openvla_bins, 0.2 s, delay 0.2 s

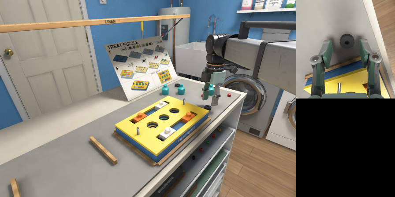R 263 4 685, 4 88 46, 34 42 -84, 47. Camera 387, -4 -89 -46

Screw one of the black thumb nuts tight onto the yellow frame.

127 137 131 128 128 128 124
